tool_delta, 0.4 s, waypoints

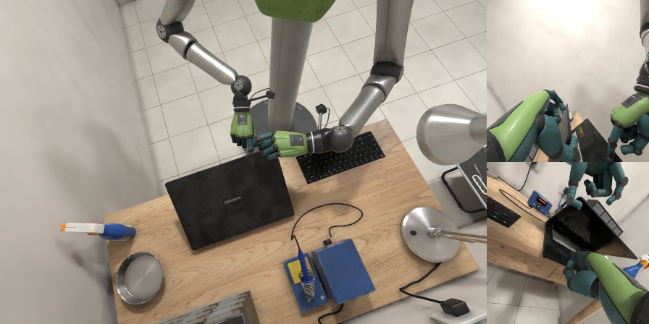R -46 868 364, 0 92 -40, 0 -40 -92, 0, tips 33 79 94, 29 112 121, 6 40 64, -10 38 59, -22 37 55. L 4 708 292, -71 70 -4, 70 71 4, 35, tips 16 -12 110, 15 -80 111, 6 -44 74, -10 -40 66, -22 -39 60. Camera 867, -7 94 33, 100 7 0

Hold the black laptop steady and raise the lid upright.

R500498503503500500500t500499501i500495502m500500500r500500500l500500500 L445469447507483484498t499497499i500500500m500500500r500500500l500500500
